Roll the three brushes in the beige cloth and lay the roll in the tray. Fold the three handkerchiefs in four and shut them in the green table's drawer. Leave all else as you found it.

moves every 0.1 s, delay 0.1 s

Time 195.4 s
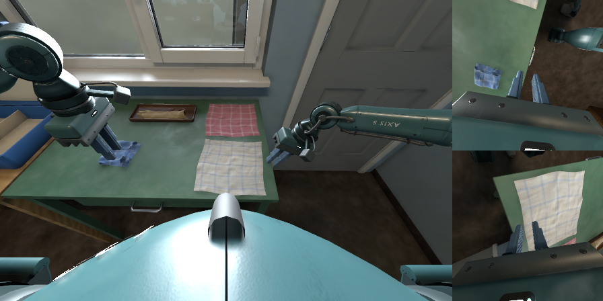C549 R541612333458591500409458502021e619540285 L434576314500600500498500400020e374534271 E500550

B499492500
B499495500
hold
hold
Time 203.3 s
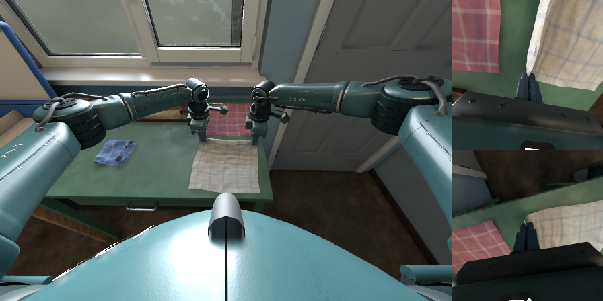C549 R530616360500600504495504400002e583539310 L481617363500600505488505401003e423551312 E500550

R498484478510500500500 L498485479510499500500
R498487477510500500500 L498488477510500500500
R497490475510500500500 L498491476510500500500
R497492474511500500500 L498492475510500500500
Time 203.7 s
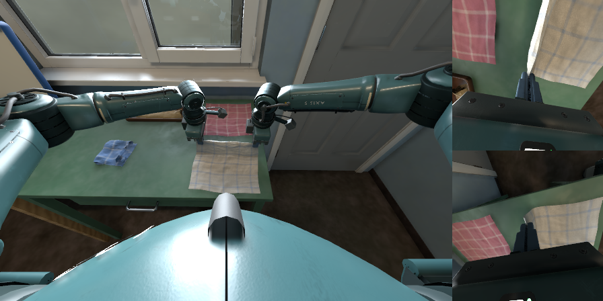C549 R529611351500598519495519402002e591533306 L480612353501598520489520403003e412547308 E500550

R497494474511500500500 L498494474510500500500
R498497474510500500500 L498498474510500501500
R498502474509500500500 L498503475510499501500
R498505474510500500500 L497506475510499501500
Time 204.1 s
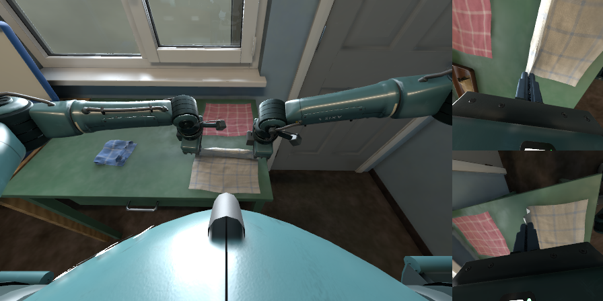C549 R528609340500594534495534406002e596531304 L479610343501594535490535407002e405547305 E500550

R497508475509500499500e497504502 L497509475509500500500
R497510476509500499500e496508503 L497511476509500500500
R497513476509500500500e493511504 L497513477509500501500
R498515477508500500500e494516504 L498516478508500501500
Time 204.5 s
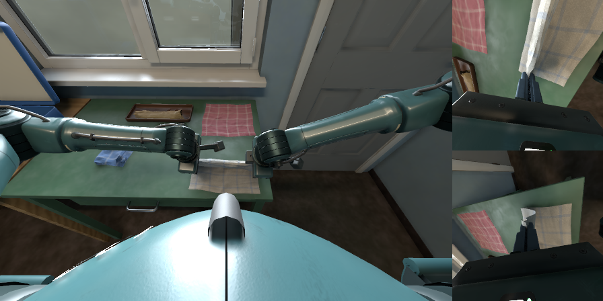C549 R527614330501588547495547412002e594535305 L477615332501588547491547412002e402551302 E500550

R498516479508500500500e492518504 L498517480508500500500e500510498
R498518480507500500500 L497519480507499500500e501516496
R498519483507500500500 L499518483507500500500e502517496
R498520485506500500500 L499519485506500501500
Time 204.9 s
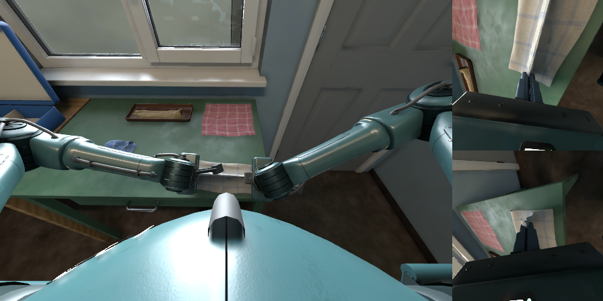C549 R526621321501583556495556418002e590543307 L477622324501583556492556418002e403557301 E500550

R499516490504500500500 L499515490504500500500
R499510494502500500500 L499510494502500500500
R500505498 L499505498
R500502499501500500500
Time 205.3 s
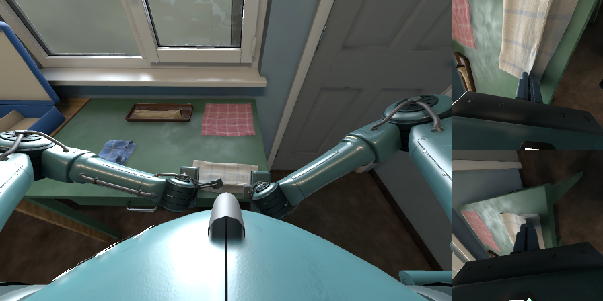C549 R525626318501580560495560420002e588548307 L476626321501580560492560420002e403561300 E500550

hold
hold
R500500500500500500514 L500499500501500500514
R500499500
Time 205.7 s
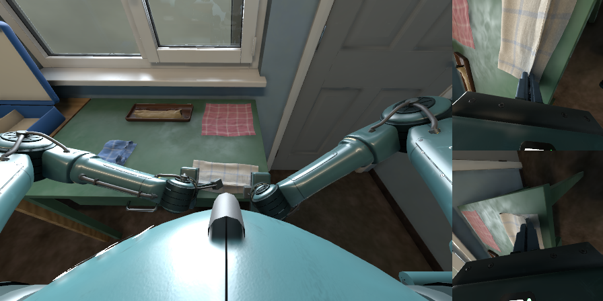C549 R525626318501580560495560420002e588549307 L476626321501580560492560420008e403561300 E500550

hold
hold
hold
hold
